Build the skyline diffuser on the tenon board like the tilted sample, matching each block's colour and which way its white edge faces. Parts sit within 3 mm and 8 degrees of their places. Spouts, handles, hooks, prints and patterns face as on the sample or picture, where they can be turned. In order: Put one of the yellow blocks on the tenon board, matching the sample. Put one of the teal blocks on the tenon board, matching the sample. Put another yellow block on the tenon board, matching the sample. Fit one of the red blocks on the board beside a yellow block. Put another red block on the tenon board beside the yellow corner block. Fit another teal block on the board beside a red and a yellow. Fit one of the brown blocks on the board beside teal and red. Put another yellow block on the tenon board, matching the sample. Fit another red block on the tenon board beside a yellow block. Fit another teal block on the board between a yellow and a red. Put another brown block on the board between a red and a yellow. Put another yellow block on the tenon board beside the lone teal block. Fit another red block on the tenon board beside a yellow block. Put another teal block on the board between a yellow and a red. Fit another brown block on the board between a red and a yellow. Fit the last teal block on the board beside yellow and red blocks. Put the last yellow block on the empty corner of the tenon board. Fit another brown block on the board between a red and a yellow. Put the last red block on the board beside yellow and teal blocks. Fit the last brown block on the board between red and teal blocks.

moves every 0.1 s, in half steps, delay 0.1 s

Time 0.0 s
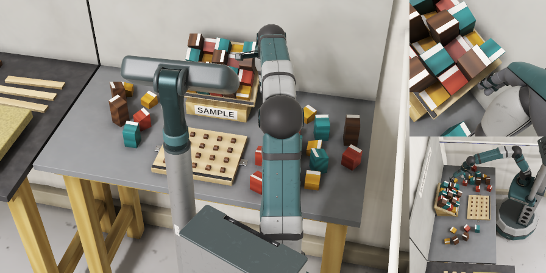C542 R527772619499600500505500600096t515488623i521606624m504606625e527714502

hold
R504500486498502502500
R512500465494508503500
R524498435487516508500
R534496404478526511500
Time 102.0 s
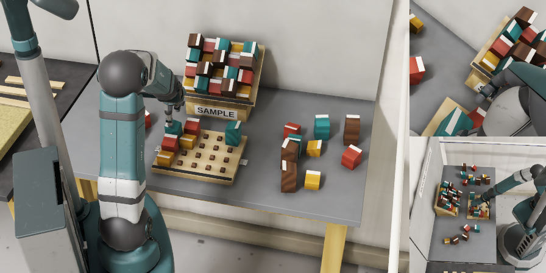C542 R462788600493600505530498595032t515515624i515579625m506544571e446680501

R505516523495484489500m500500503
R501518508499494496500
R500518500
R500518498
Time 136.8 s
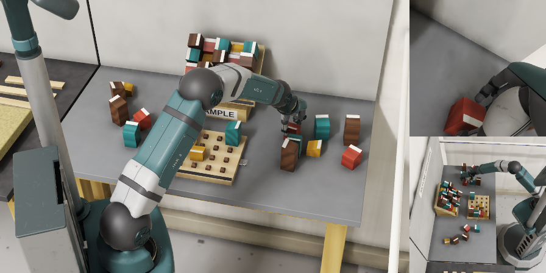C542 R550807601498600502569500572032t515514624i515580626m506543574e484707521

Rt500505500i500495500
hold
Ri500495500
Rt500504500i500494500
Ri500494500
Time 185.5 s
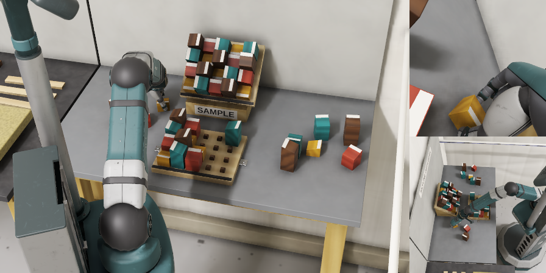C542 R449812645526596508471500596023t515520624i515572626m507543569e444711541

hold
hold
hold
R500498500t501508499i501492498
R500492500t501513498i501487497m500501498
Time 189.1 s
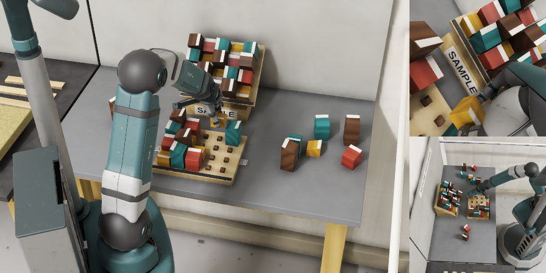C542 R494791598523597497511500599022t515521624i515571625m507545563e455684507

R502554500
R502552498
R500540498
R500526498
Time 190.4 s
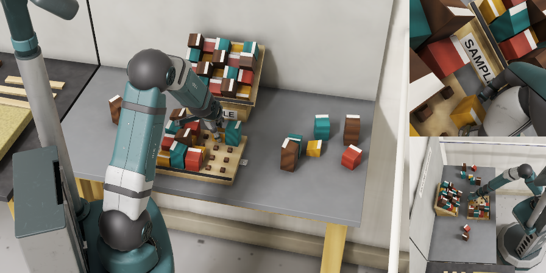C542 R494806598523597498511500599020t514522624i515570625m507545563e459689515

R500524498
R500522498
hold
hold
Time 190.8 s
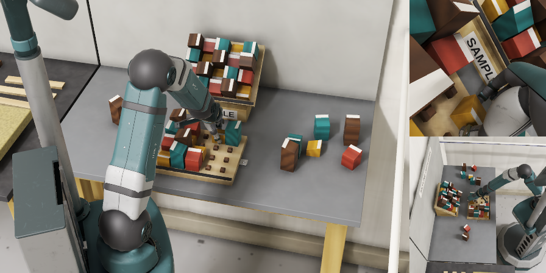C542 R494808598523597498511499599020t514522624i515570625m507545563e459690516

hold
R500518500
R500520500
R500520498
hold
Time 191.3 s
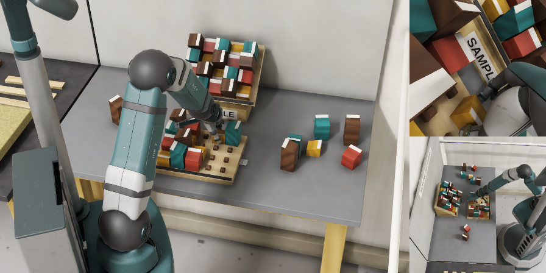C542 R494808598523597498511499599020t514522624i515570625m507545563e459690517

hold
R500510500t502519496i502481495
R500502500t499500500i500499500
R500500498t500498500i500502500
R500496498t500496500i500504500
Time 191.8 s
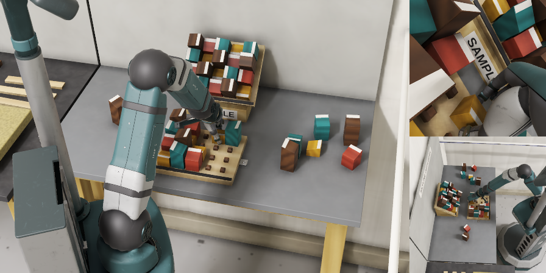C542 R494808598523597497511500599023t513520624i515572625m507545563e459690516

R500478498t501493500i501507500m500499503
R502454500500500500500i501507500m500499506
R512422500500502500500t501497500i500504500m500499507
R531402496500508502500i500501500m499500506
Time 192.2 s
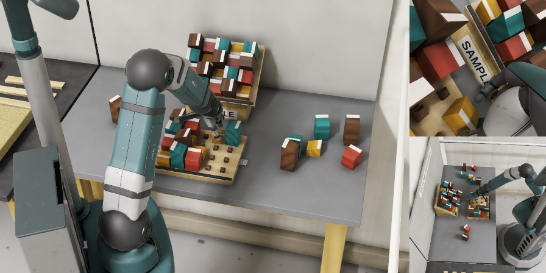C542 R494802597523597497511500599032t514514624i515579625m507543568e458688514

R567418492500516502500i500499500m499500505
R602450489502522502500
R623484487502526502500m500500502
R629504484501528504500
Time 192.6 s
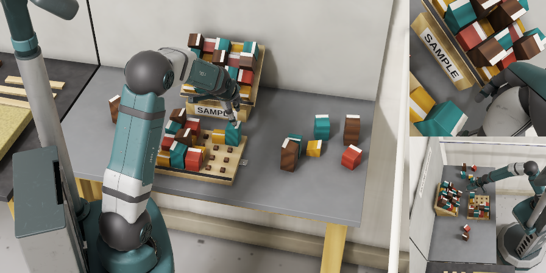C542 R506788596522598495521500598032t514514624i515579625m506543573e459684506

R630514478501528504500
R630516474502526502500
R627516468502526502500
R626516461502526502500
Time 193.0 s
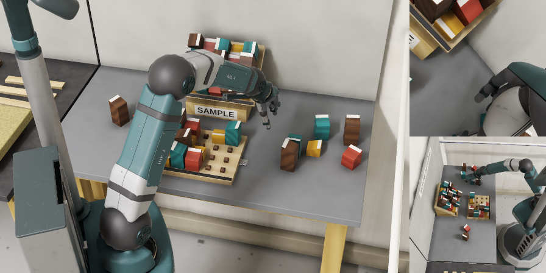C542 R535790592517598492542500591032t514514624i515579625m506543574e470690510

R625516455502526502500
R623516453502524502500
R621516449502524500500
R620516446502524500500
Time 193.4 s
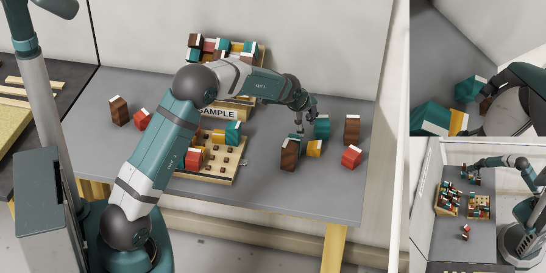C542 R560793583513599490558501582032t514514624i515579625m506543574e482697511

R618516444502524500500
R610516445502520500500
R586512456502516500500
R558508469502510498500
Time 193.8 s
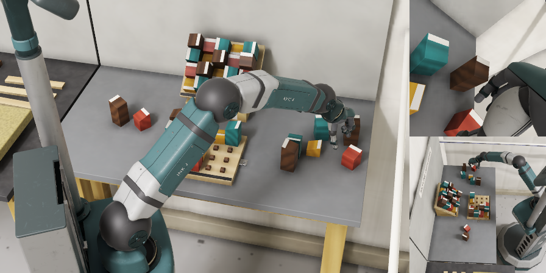C542 R584796572510599490570501571032t514514624i515579625m506543574e494706509

R528504483500504498500
hold
R500500498500500500500
hold
R500502498
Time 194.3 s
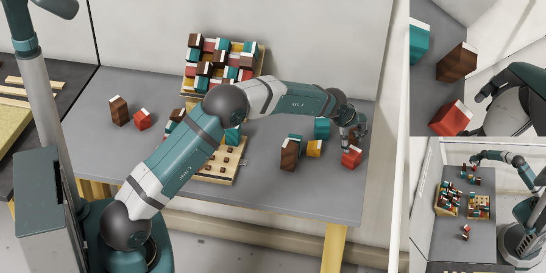C542 R589797570510599490572500569032t514514624i515579625m506543574e497709508

R500512500
R500526502
R500536502
R500540500
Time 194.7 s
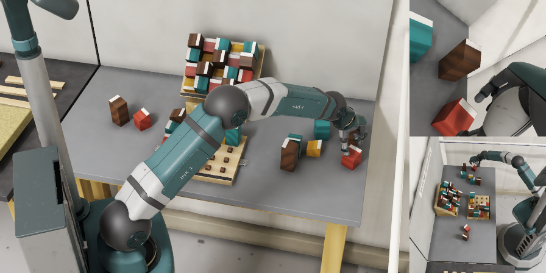C542 R589801570510599490572500569032t514514624i515579625m506543574e498710509

R500532500
R500522500
R500510500
hold
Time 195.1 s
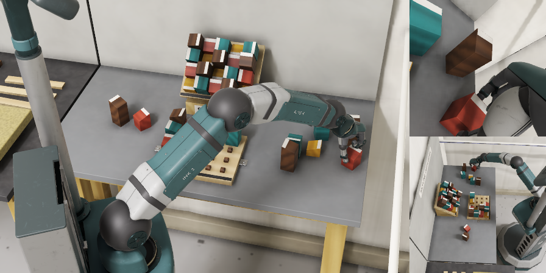C542 R589807570510599490572500569032t514514624i515579625m506543574e500713510

hold
Rt501505500i500495500
hold
Ri500495500
Rt500504500i500496500
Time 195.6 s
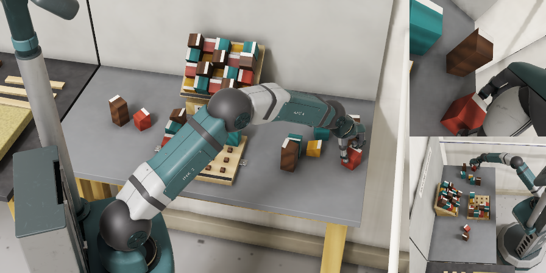C542 R589807570510599490572500569027t515517624i515575625m506543574e500713510

Ri500496500
Rt500503500i500496500
Rt500501500i500498500
Rt500503500i500497500m500500498
R500500500502502500500t500504499i500496499m500500497
R500500500505510505500m500500497
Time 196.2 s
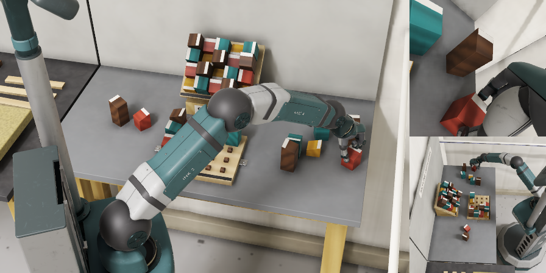C542 R589807570510599490572500569023t515520624i515572626m506543573e500713510

R502500498509518509500t500504499i500495499m500500497
R502500498507514507500m500500497
R500500498504506502500
hold
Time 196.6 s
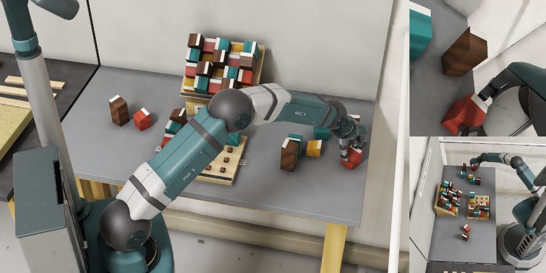C542 R589807570505600494578500562022t515520624i515572625m506543569e500714510

hold
R502498500t501506499i501495499
R500494500t501511498i502490498m500501499
R498476500t501516497i502484496m500501498
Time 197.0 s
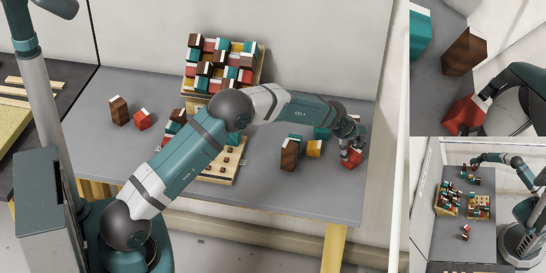C542 R589807570505600494578500562022t515520624i515571625m506543568e500713510

R496452500t501516497m500500497
R484418502500498500500m500500497
R465398506500494500500m500500497
R434404512498490500500
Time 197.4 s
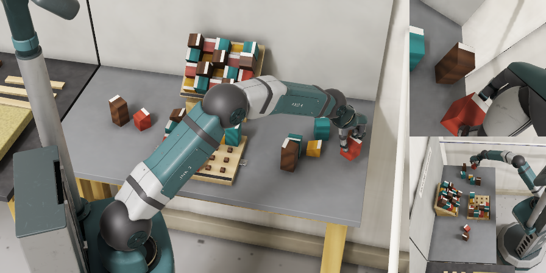C542 R587795570505600494578500563021t515521624i515571625m506544565e497709508

R407428519498488500500
R386458522500484500500
R376478523500482500500
R370490524498482500500m500501499
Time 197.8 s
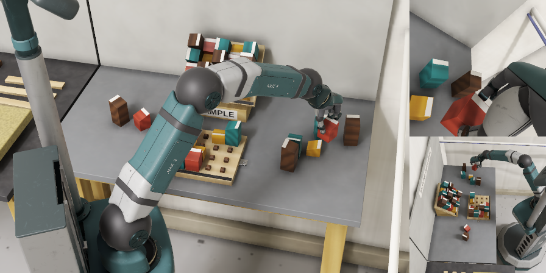C542 R570782573507600494572499569021t515521624i515571625m506544564e484695504

R370494524498480502500
R370494526498478502500
R370492526498478500500
R368492526500476500500
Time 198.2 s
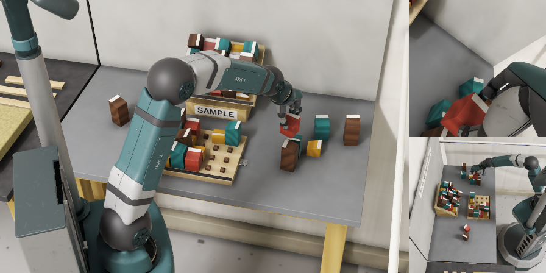C542 R541780578508600494560500580021t515521624i515571625m506545563e470686501

R368494526500476500500
R368494526498474502500
R368494528498474502500
R370498528500474500500
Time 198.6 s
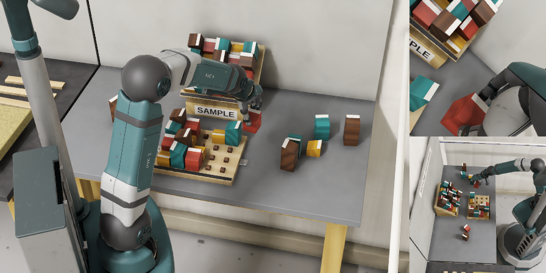C542 R514778582510599495545500589021t515521624i515571625m506545563e458680496

R376506525500474500500
R407518519500480500500
R442526513500488502500
R471518508
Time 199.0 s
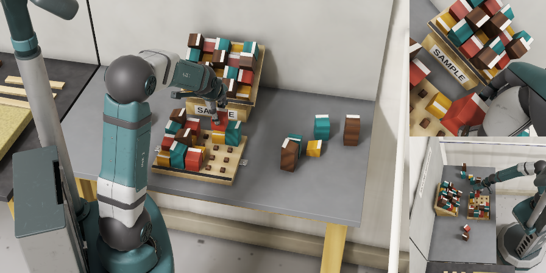C542 R494780586511599497530500595021t515521624i515571625m506545563e451678493

hold
R496500501
hold
hold
hold
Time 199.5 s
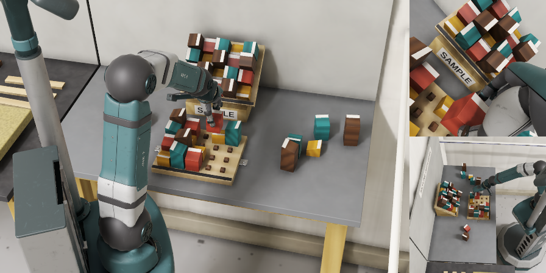C542 R491782587510599497529500596021t515521624i515571625m506545563e451678494

R500508502498498500500
R502518502496496500500
R502526502
R500528500
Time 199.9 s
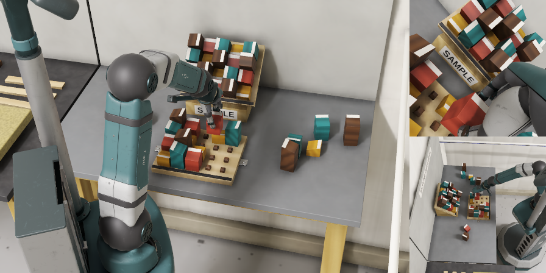C542 R491784587511599495528502596021t515521624i515571625m506545563e451679496

R500538498
R500548498
R500554500
R500554502
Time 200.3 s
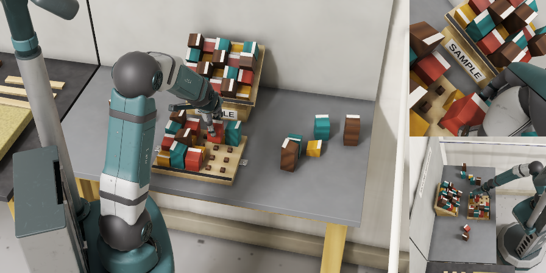C542 R491793587510599495528502596021t515521624i515571625m506545563e453681500

R500540502
R500526500
R500514498
R500510498
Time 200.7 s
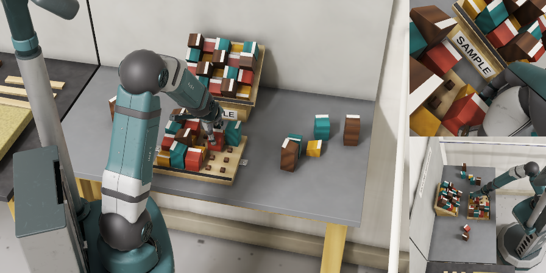C542 R491800588510599495528502596021t515521624i515571625m506545563e456683506

R500508500
R500508500500500500500
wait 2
R500504500t500508499i501492499
R500502500t500501500i500499500
R500500502t500498500i500502500
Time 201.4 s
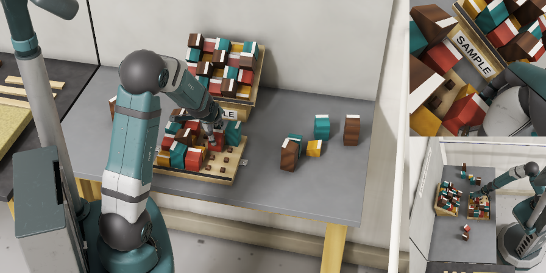C542 R491801588511599496528501596022t515521624i515571625m506545563e456684506

R500498500t500496500i500504500
R500482500t500495500i500506500m500499503
R502466502502502500500t500495500m500499507
R507458511512512503500t500498500m500498507
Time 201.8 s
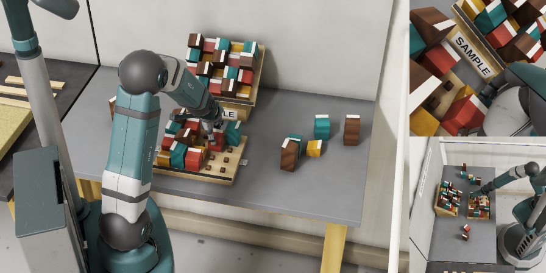C542 R491800588511599495528501596028t515517624i515575625m506545563e456683505

R514462520521522507500m500499507
R515480524523522509500i500501500m500500505
R513498522519518506500
R508512513512510503500
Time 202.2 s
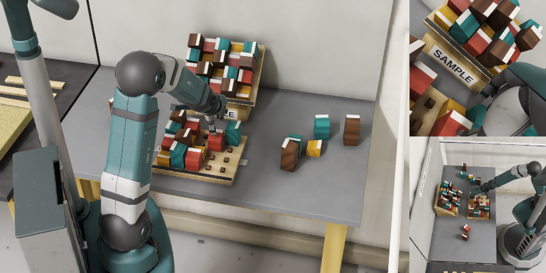C542 R493793592506600506539492592030t515515624i515578625m506543572e455682503

R504516502m500500501
R500516498
R500516498
R500516498
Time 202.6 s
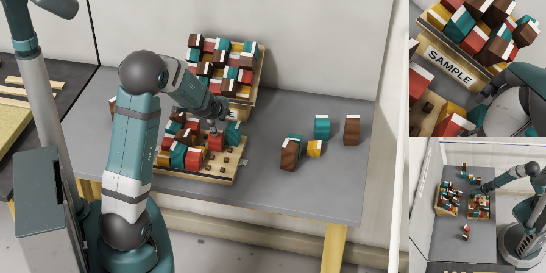C542 R494795593505599511543488589031t515515624i515578625m506543574e456683505

R500522500
R500524498
R500526498t499499501
R500528498
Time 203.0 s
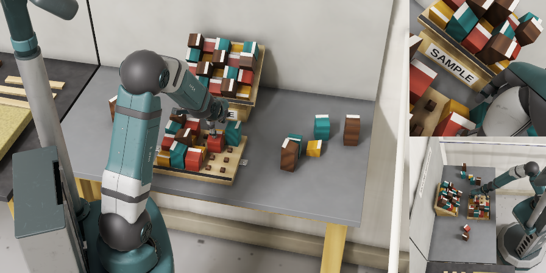C542 R494797593505599511543488589031t515515624i515578625m506543574e457684506

R500530498
hold
R500528498
R502514500t502498501
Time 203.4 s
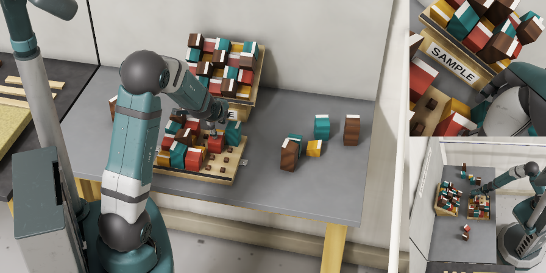C542 R494797593505599510543489590030t514516624i515578625m506543574e457684507

R502500500
R502496502
Rt502498501
Rt501500500
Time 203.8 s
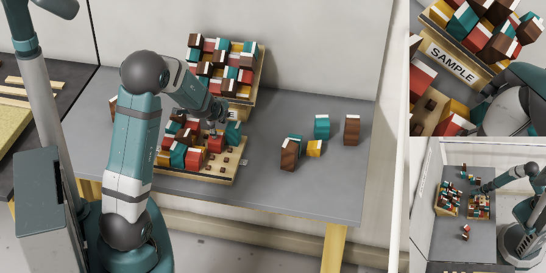C542 R494797593505599510543489590031t515514625i515578625m506543574e456684506

Rt500501499
R502496498t499501499
R502478498502502500500
R510458499503506504500
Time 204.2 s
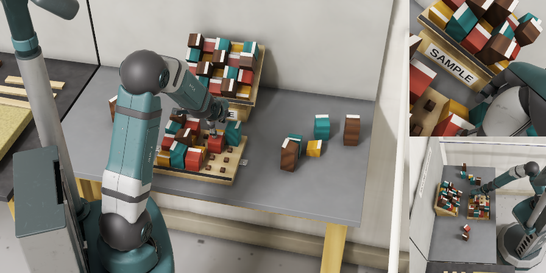C542 R494796593505599511543488589031t515515624i515578625m506543574e456683506

R546450504507520509500
R584456506512536516500
R610478508518546520500
R618498505522550521500
